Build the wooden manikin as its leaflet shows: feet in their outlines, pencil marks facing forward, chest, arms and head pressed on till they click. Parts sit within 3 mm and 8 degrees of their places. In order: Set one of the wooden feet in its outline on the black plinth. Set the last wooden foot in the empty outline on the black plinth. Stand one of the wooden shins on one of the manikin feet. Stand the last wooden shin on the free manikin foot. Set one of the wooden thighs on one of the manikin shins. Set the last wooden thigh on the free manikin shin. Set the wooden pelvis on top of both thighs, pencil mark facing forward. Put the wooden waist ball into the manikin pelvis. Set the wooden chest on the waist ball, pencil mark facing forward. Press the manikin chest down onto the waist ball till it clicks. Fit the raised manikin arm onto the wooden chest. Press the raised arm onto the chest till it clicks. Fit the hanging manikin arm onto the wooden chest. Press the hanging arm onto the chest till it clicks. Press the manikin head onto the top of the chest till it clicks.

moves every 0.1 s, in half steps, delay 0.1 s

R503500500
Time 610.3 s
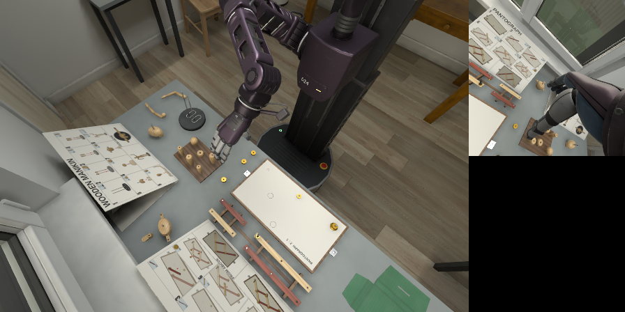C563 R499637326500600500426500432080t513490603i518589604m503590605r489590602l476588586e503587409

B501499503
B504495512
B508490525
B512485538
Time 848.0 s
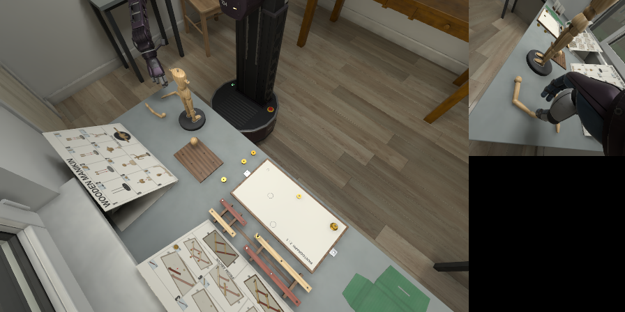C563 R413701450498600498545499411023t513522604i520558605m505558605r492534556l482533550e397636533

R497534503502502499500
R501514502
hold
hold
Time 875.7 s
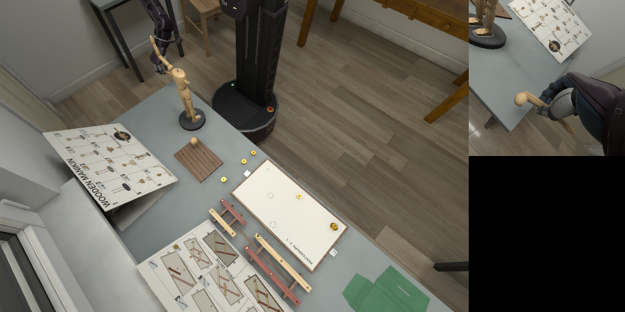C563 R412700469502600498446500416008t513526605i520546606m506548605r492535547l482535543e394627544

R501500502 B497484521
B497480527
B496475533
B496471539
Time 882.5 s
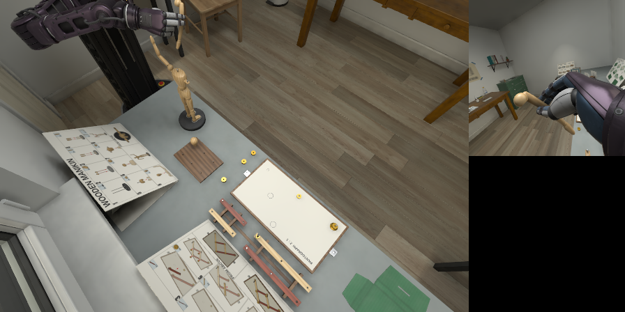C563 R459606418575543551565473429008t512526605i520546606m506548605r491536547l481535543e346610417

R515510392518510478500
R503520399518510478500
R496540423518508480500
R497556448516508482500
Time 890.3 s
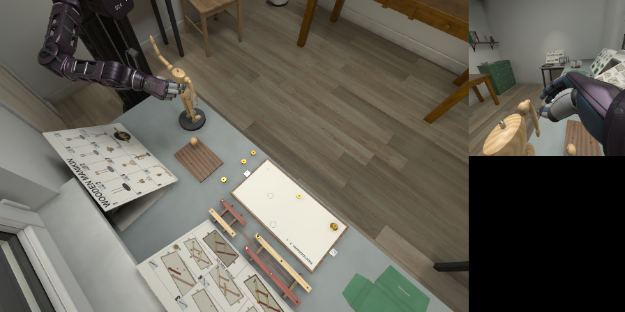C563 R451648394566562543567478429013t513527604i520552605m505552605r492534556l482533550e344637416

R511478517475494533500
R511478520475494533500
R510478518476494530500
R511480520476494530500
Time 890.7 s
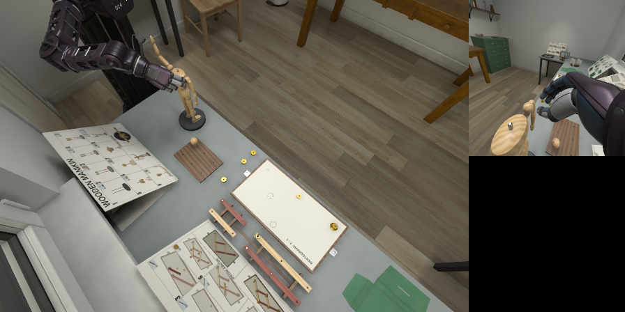C563 R452644397548581533574483435013t513527604i520552605m505552605r492534556l482533550e350631416

R511478520476494530500
R511478520475494533500
R511480520475494533500
R511480520475494533500
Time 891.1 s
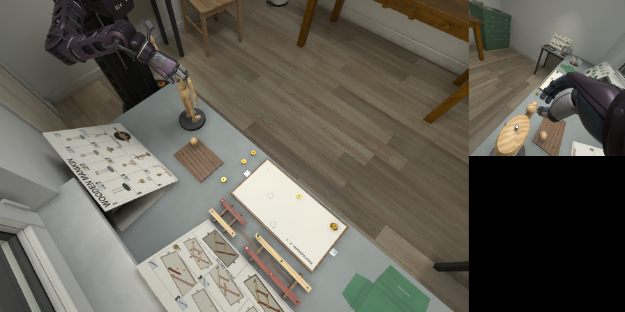C563 R454641400525595519580490441013t513527604i520552605m505552605r492534556l482533550e361623418

R512482521474494531500e544458516
R513484523474494531500e544452519
R511496520480496526500e537460517
R506514513487496519500e519474510
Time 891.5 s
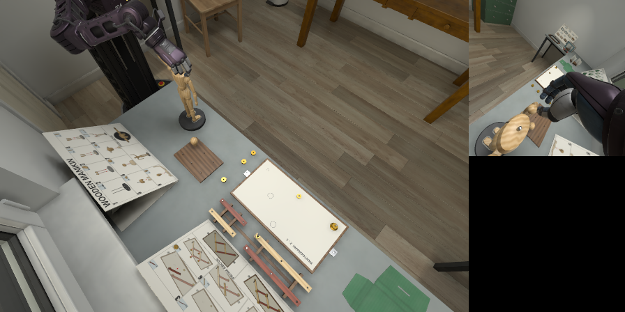C563 R456638403507600505584497445013t513527604i520552605m505552605r492534556l482533550e368617420

R499520506490498510500e505488503
hold
hold
hold
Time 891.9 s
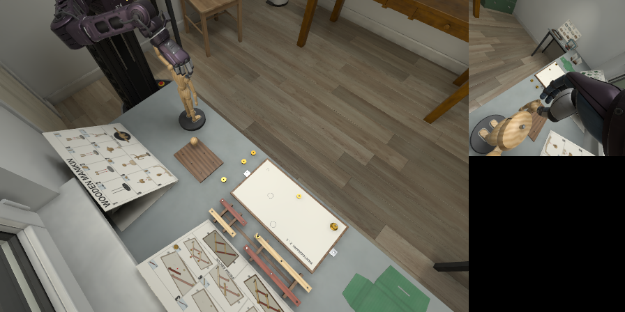C563 R456641403500600499584500446013t513527604i520552605m505552605r492534556l482533550e370614421

hold
hold
hold
R499498506
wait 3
R500506503t500503500i500495500m500495500
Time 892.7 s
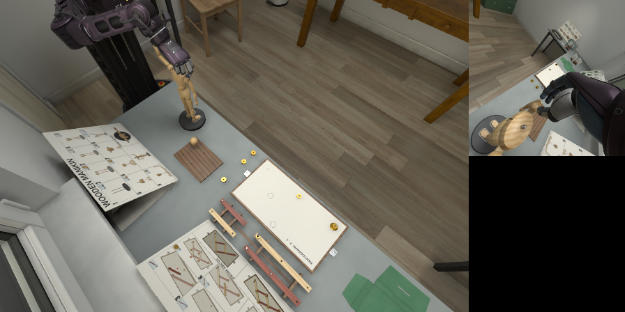C563 R456641403500600499584500446013t513527604i520552605m505552605r492534556l482533550e370614421

R500512503501500502500
R501516502t500503501
R500516503i500499500m500499500
R498516504t501509497i499494498m500495498r500500499
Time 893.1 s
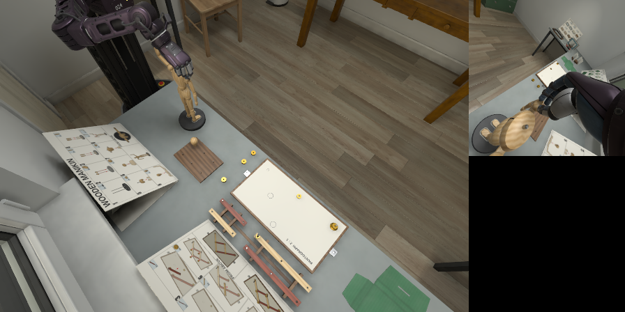C563 R456644403499600500584501446005t513529605i520548605m505548605r492534556l482533550e371615421

R495514507t500502500i500499500m500499500r500501500
R495514507502500499500r500501500
R494518508t499498501
R492522506t500506498i499497499m500496499r500500499l500500499
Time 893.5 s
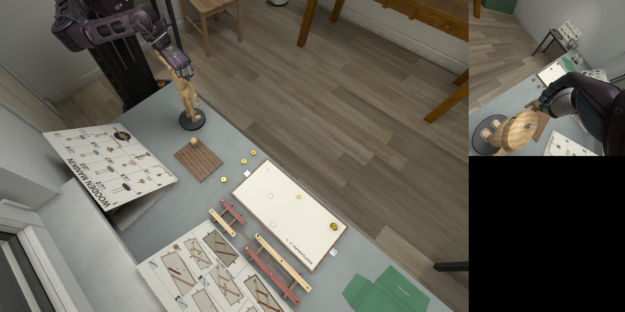C563 R455645404501600500584499446002t513532605i520546605m505548604r492534555l482533550e369616421

R492524506t501509497r500500497l500500498
R495524507t500498500i500501500m500499501r500499500l500499500
R495524507501500504500
Rt499493502i500501500m500498502r500500502l500500501
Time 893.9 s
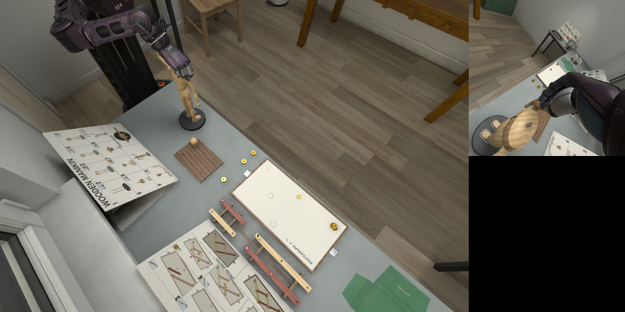C563 R455646404502600500584498446001t513534604i520547605m505549604r492533555l482533549e369616420

R497522505t500497501m500497502l500500501
R497522505
R501500502500500500500t500501500m500496502
hold
Rm500496501
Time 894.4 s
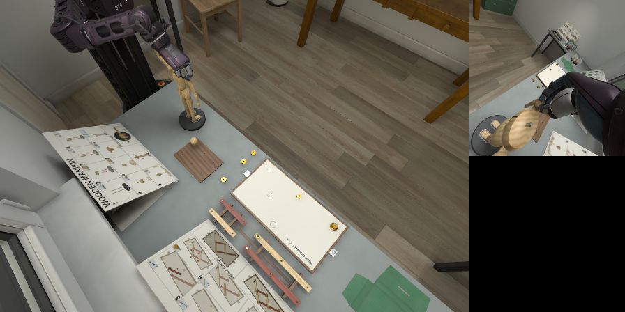C563 R455645404502600499584498446004t513531605i520547605m505549605r492534556l482533550e369616420

hold
hold
R498490504t500492500i500508500m500507500
R498474504t500480500i500519500m500521499e503480503
R498454504i500518500m499522498e502464506
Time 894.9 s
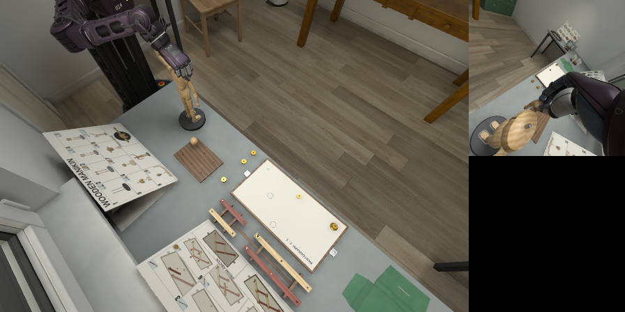C563 R455644404502600499584498446010t513528605i520551605m505550607r492534556l482533550e369615421

R498442504m500514499e502456509
R498446504e505458509
R500456503m501500500e502464509
R498474501m500499500e504478505
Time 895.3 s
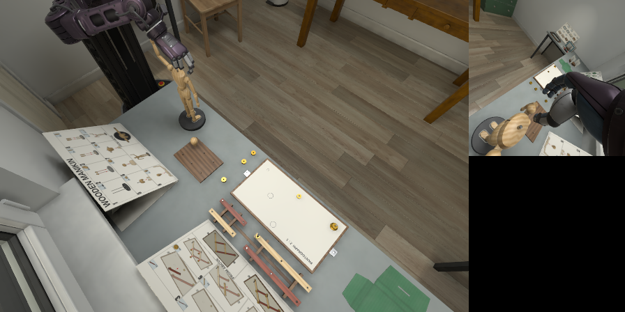C563 R455635404502600499584498446042t512512605i520566605m505568605r492534556l482533550e369608422

Re501492502
hold
R500500503
hold
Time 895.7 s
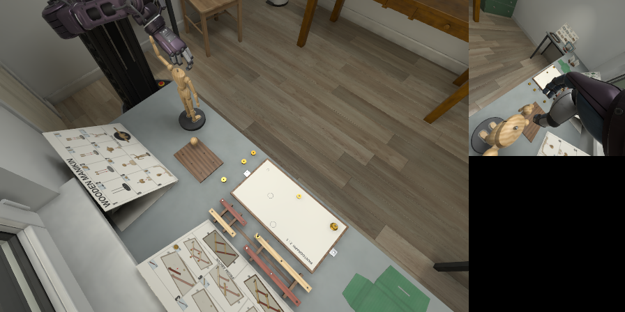C563 R455632404502600499584498446042t512511604i520567605m505567605r492534556l482533550e370606423

B502497496
B506487486
B511473471
B516460457
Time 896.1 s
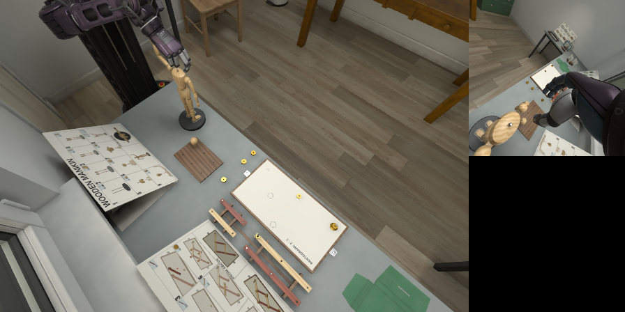C563 R450631395502600499582498443042t512511604i520567605m505567605r492534556l482533550e364606416

B519452448
B520448444
B518451447
B516458454
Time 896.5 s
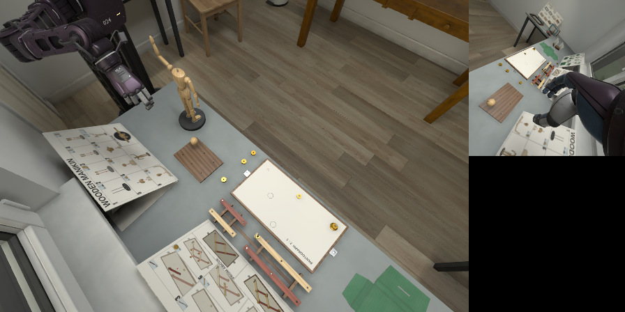C563 R426633360502600499573498432042t512511604i520567605m505567605r492534556l482533550e348606398

B513469465
B508482480
hold
hold
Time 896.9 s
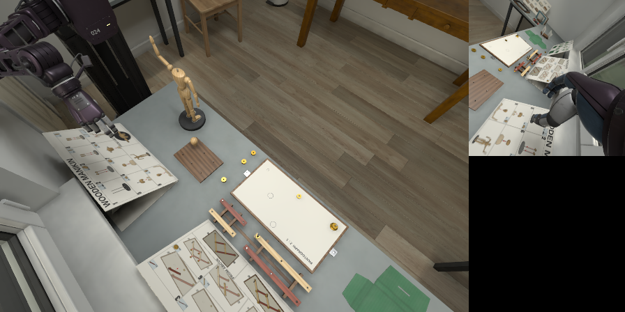C563 R409632342502600499567498426042t512511604i520567605m505567605r492534556l482533550e332606384

hold
hold
hold
hold
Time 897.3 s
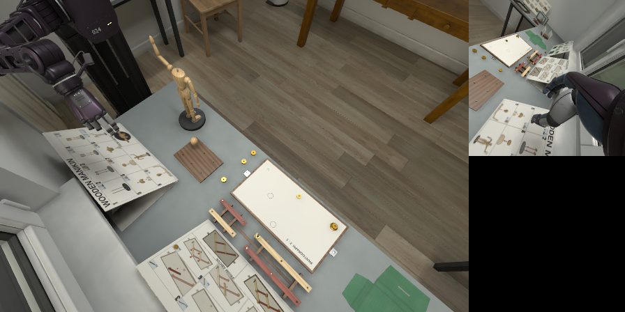C563 R410632343502600499567498426042t512511604i520567605m505567605r492534556l482533550e332606384

hold
hold
R512516511498494501500
R525538521496488501500
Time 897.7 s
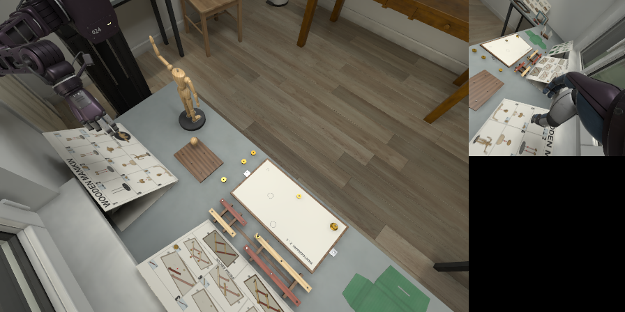C563 R410633344502600499568498427042t512511604i520567605m505567605r492534556l482533550e332606384

R539560532493480504500
R547570539493476504500
R552580545491472505500
R556586547491470505500
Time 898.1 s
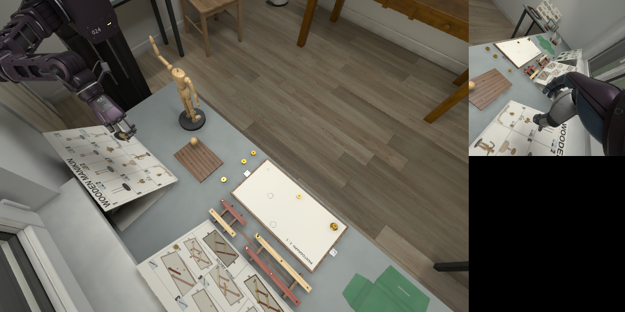C563 R418644349500600495577497436042t512511604i520567605m505567605r492534556l482533550e335610383

R558588548491470505500e531532503
R558588548490470503500
R556586547490470503500
R558588548491470505500
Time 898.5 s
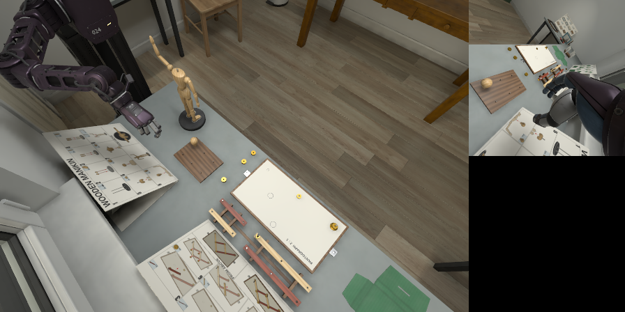C563 R430664359498599487590496456042t512511604i520567605m505567605r492534556l482533550e344619384

R558588548491470505500
R558588548490470503500
R556586547491470502500
R556586547491470505500
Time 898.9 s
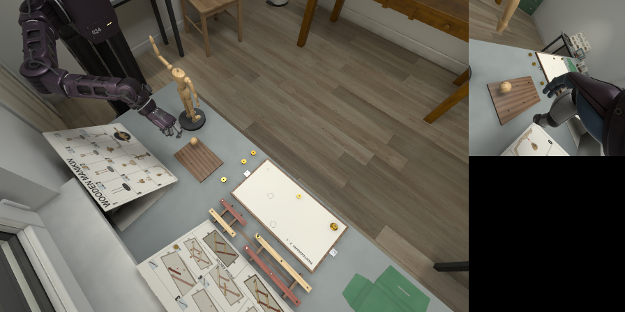C563 R441680366498598481596497473042t512511605i520567605m505567605r492534556l482533550e351626386

R552582545491472505500e555542533
R550576542491474502500e556538534
R541562534493478501500
R530548527494484502500
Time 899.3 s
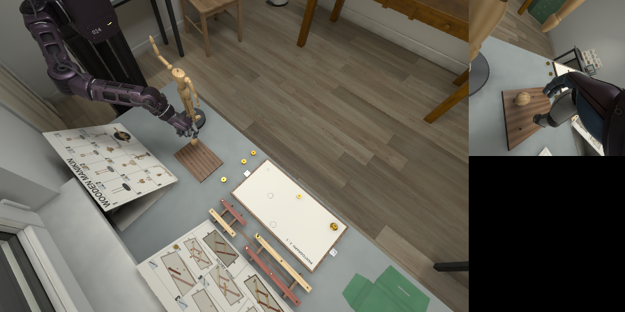C563 R451696374500597476600498492042t512511604i520567605m505567605r492534556l482533550e363635392

R515524516496490501500
R506510508
hold
R500498503
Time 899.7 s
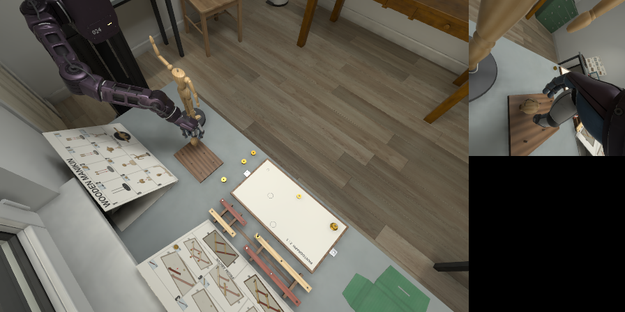C563 R454701377500596473600499499042t512511605i520567605m505567605r492534556l482533550e367639396

hold
hold
R500514503500502500500
R498530504
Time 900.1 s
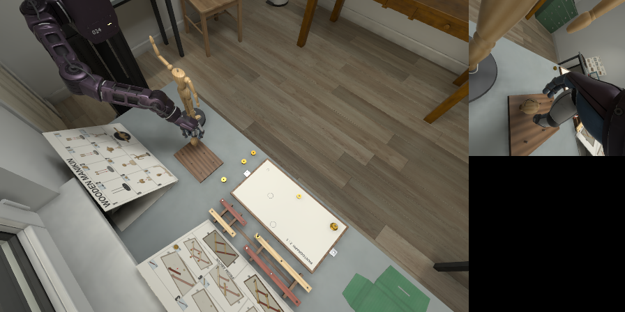C563 R454701377500596473600499498042t512511605i520567605m505567605r492534556l482533550e367639396

R498538504
R500532503
R500518503
hold
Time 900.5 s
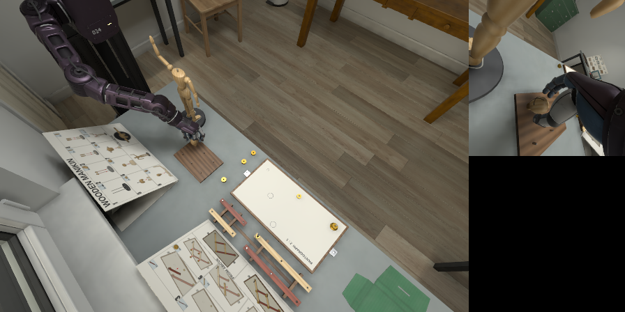C563 R454708377500596474600499498042t512511604i520567605m505567605r492534556l482533550e368643398

hold
hold
Rt500505500i500495500m500495500
hold
Rt500505500i500495500m500495500
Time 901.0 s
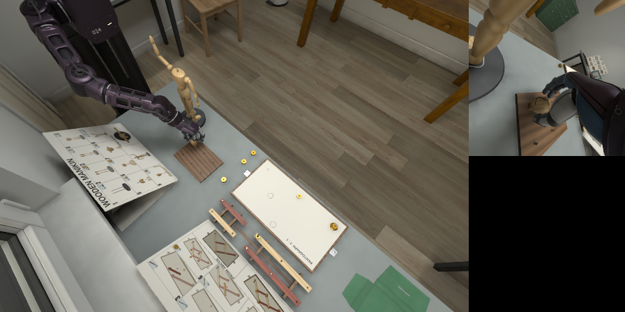C563 R454708377500596474600499498038t513514605i520564605m505565605r492534556l482533550e368643398

Rt500504500i500495500m500495500
Rt500504500i500495500m500495500
R500500503t500504500i500495500m500495500
Rt500504500i500495500m500495500
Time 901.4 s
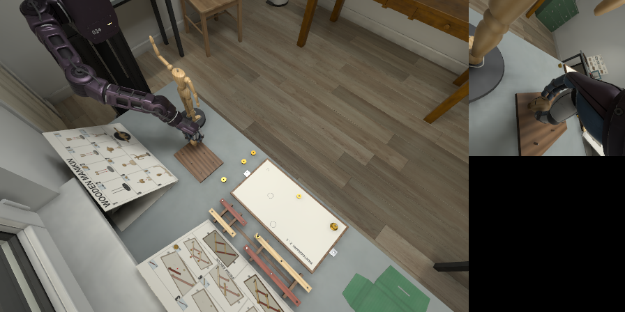C563 R454708377500596474600499498027t513518605i520558605m505559605r492534556l482533550e368643398

Rt500499500i500497500m500499500
Rt500506499m500498499r500500499l500500499
Rt501512497i499496499m500495498r500500497l500500498
Rt502517496i499494498m500493497l501500498
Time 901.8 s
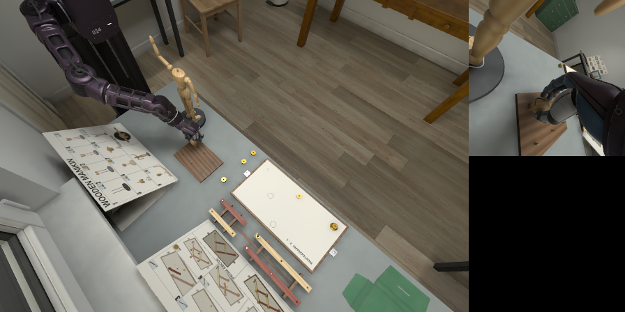C563 R454708377500596474600499498025t512519605i520556606m505557605r492534555l482533550e368643398

Rl501501498
Rt501516496i499492498m500491497r500500498l501501498
Rr500500498
Rr500500498l500500498
